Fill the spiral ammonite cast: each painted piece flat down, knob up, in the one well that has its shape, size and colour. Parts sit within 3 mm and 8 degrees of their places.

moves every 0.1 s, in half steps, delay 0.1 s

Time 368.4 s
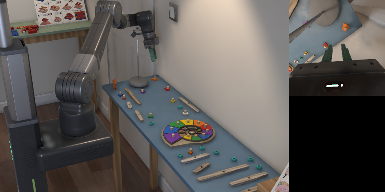C526 R508712792520598495522501598026e455623717

R500564530498498486500
R500564528498500486500
R499556522498500488500
R500544514500502488500
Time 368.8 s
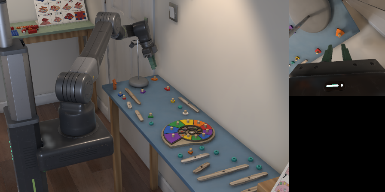C526 R508726799530595493521501598026e453638724

R499530510499502490500
R499518506
R500508502500500498500
hold
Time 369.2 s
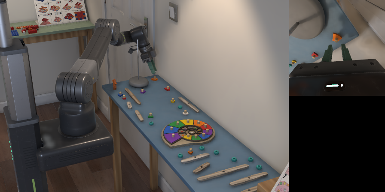C526 R508733802535593492522500597026e452647727

hold
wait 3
R501496496
R501496494
hold
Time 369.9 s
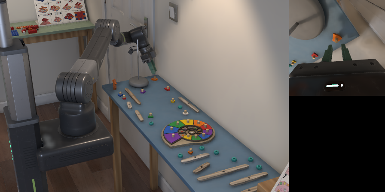C526 R508733802535593492522500597026e452647727

hold
hold
R500510498
R502522498
R502528498
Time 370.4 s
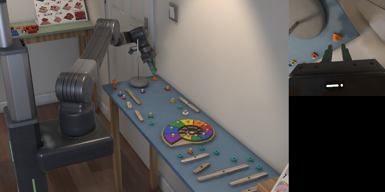C526 R508734801535593492522500597026e452647727

R500526498
R499520496
R498510498
R500502498
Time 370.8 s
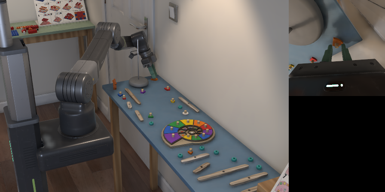C526 R509740801535593492522500597026e452651728

hold
R498498498500500500474
hold
hold
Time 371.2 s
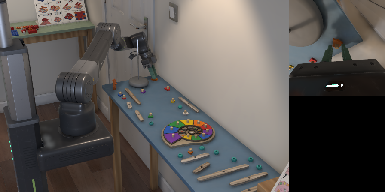C526 R509741801535593492522500597026e452652728

hold
hold
hold
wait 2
R501480496
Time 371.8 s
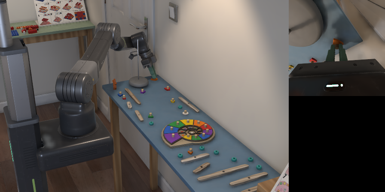C526 R509741801535593492522500597011e452652728

R501462496
R499440496502496500500
R499424492500492500500
R500394484500486500500
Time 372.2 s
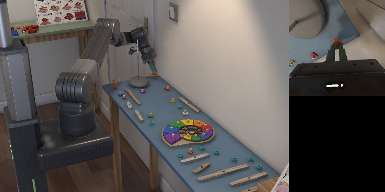C526 R509731801535593493520500598011e452646727

R502376474500482500500
R506368460500476500500
R508374447498472500500
R510382433500470500500
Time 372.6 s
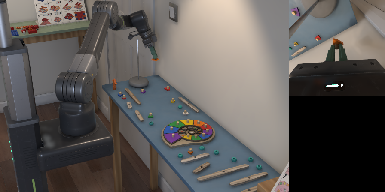C526 R510705795536593499504500600011e451624718

R512390421500470500500
R516400407500470500500
R515412397498470500500
R519424388498470500500
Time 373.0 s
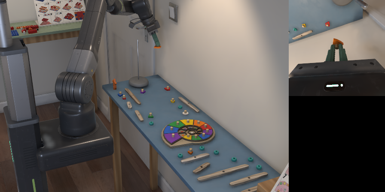C526 R513680774535593508478500598011e450593694

R519436382500472500500
R520448376500472502500
R521458372498470500500
R521472370498470500500
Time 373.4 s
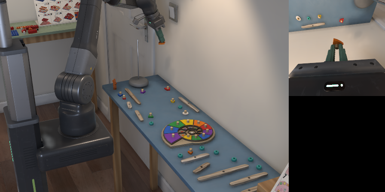C526 R517669750533593515459500591011e448581676

R520484367498470500500
R522494366500470500500
R522504366500470500500
R522516368498470500500
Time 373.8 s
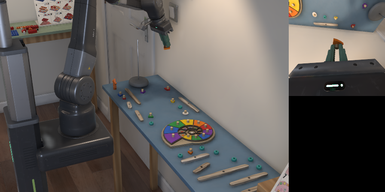C526 R522667721529593523439499579011e445571654

R521526370498470500500
R523536372498470500500
R523546374498472500500
R520558380498474500500
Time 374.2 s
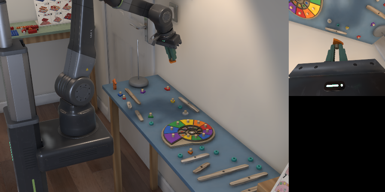C526 R527674693523593528423500563011e444568642

R519568386498478500500
R518578393498486500500
R517586399498490500500
R516596407
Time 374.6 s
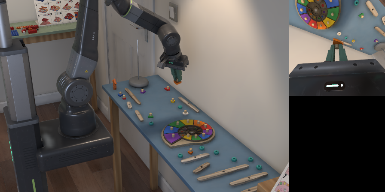C526 R531689669519593531415500552011e452570638

R514604417
R510610429
R509612439
R507602453
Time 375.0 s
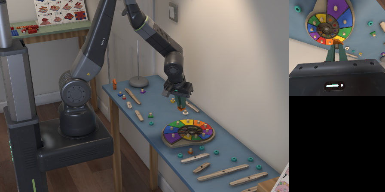C526 R534713651518593531414500551011e472577637

R503584468
R501560482
R500540488
R499518496
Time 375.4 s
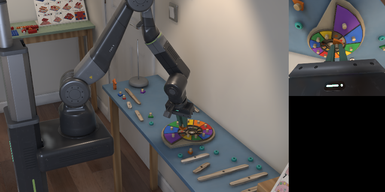C526 R535730645518593531414500551011e490587635

R498504500
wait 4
R498498502
hold
R498500502
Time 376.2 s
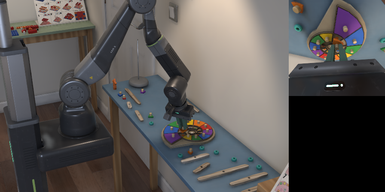C526 R535731645518593531414500551011e492589635

hold
hold
hold
R498502500
R498506500
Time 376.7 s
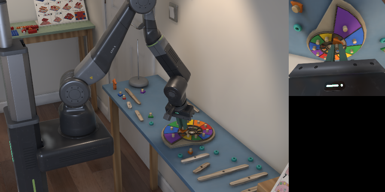C526 R535732645518593531414500551011e492589635

R498510500
R498510500
R498510500
R498510500
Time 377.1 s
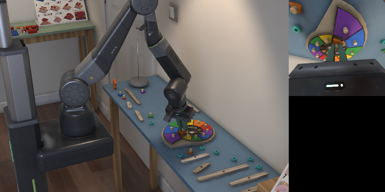C526 R535734645518593531414500551011e494590635

R498510500
R498508500
R498508500
R498510500500500500510
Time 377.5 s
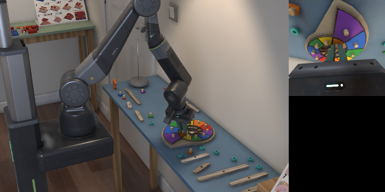C526 R535736645518593531414500551011e496592635

R498506500500500500508
hold
hold
hold
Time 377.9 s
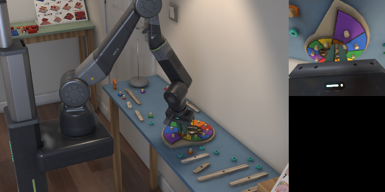C526 R535738645518593531414500551011e497593635

hold
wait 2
R498480500
R497462506
R494454527496504501500
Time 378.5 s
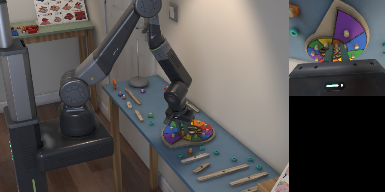C526 R535736645518593531414500551019e496592635

R492456555491506505507
R491464592489510508500
R489472618484514510500
R487480628482518513500
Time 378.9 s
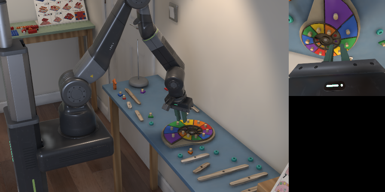C526 R534727657516596525416500555019e486586645

R487486628480522515500
R488492626479524517500
R487494629479524519500
R488496634486524514500
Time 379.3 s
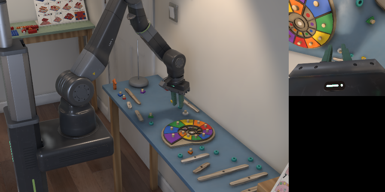C526 R532724685507599508425500566026e479588665

R488498634493524507500
R487500631500524502500
R487504631505524497500
R486508633510524487500
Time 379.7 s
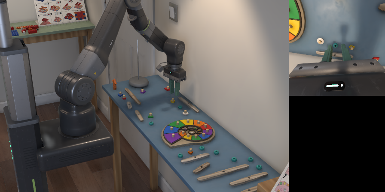C526 R529724715501600499438501579026e476596681

R486510633515522478500
R487514631518522474500
R489518628518524472500
R491522614516520476500
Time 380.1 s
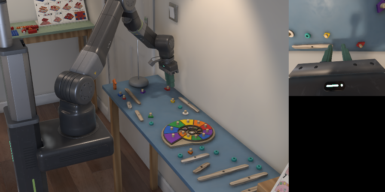C526 R527726744515599506453501588026e470603695

R493522592511516479500
R495520564509512483500
R496518540506508489500
R499510518505504495500
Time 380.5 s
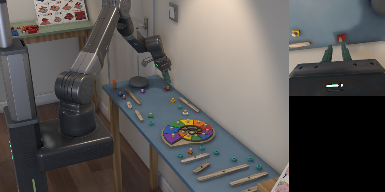C526 R525731765531594510465501594026e465613706

hold
hold
hold
hold
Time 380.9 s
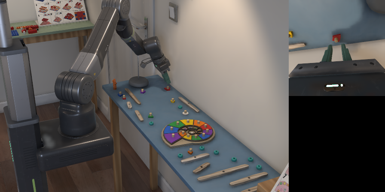C526 R525733768534593512467500594026e464615708

hold
hold
R501498494
hold
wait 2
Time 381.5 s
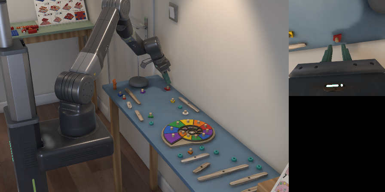C526 R525733767534593512467500594026e464615708

R500510500
R500524500
R500530500
R502526498
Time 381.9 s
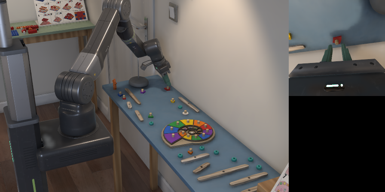C526 R525737768534593512467500594026e465617709

R500518498
R498510498
R498502498
R500500498
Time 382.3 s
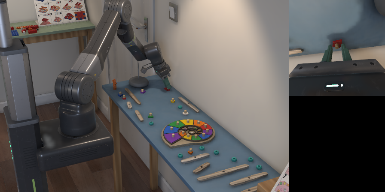C526 R525740768534593512467500594026e466620710

hold
R498498498500500500474
hold
hold
hold
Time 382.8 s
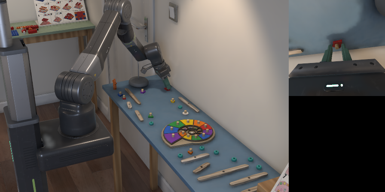C526 R525741768534593512467500594026e466620711

hold
hold
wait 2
R500482498
R501464494
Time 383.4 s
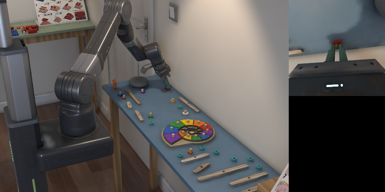C526 R525740768534593512467500594011e466620710

R501450478500494500500
R501446454500488500500
R506450420500482500500
R508458390500476500500
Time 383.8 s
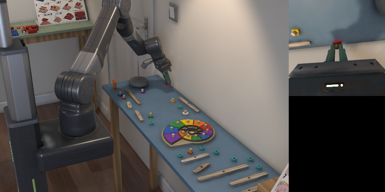C526 R526730761533593514461500592011e465611705

R511468372500468500500
R509476370500462500500
R509484370500462500500
R509490370498462500500
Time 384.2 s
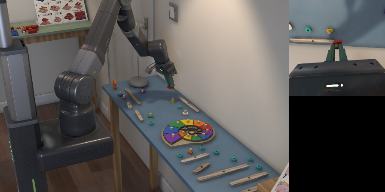C526 R528724734528593522439499579011e468596688

R510494374498462500500
R510496378498462500500
R510498378498462502500
R508500378498462502500
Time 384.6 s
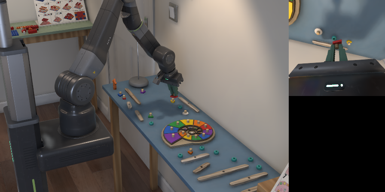C526 R530723706522593529419500559011e473589672

R508504376500462500500
R509508372500460500500
R511514370498458502500
R511518372498460500500
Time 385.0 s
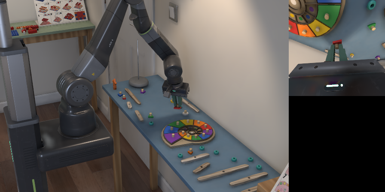C526 R532724679512593534406500533011e481586655

R508522388498464500500
R505524408498470500500
R504522434498478500500
R502520458500484500500
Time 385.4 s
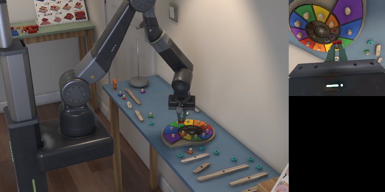C526 R534729656503593536400500509011e491589641

R499512478500490500500
hold
hold
hold
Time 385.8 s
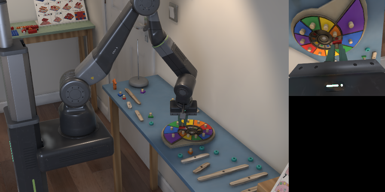C526 R534731652501593536400500503011e495591638

hold
hold
R498500502
R497500504
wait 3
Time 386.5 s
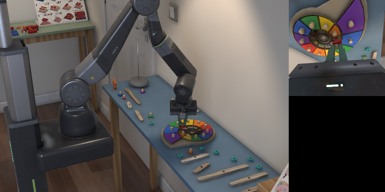C526 R534732652501593536400500503011e495591638

R498502500
R498506500
R498510500
R498510500
R498510500
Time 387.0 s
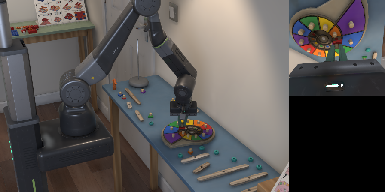C526 R534733652501593536400500503011e496592638

R498510502
R498510502
R498510500
R498510500
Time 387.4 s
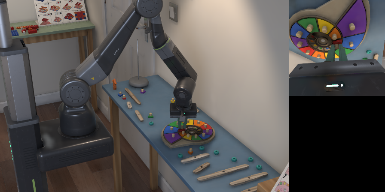C526 R534735653501593536400500503011e498594639

R498510500500500500510
R498506500500500500508
hold
hold
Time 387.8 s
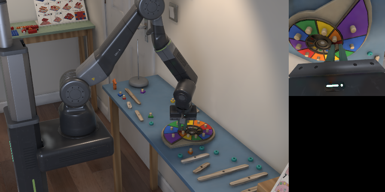C526 R534738652501593536400500503011e499596639

hold
hold
R498480500
R497462504
R489454523500504500500
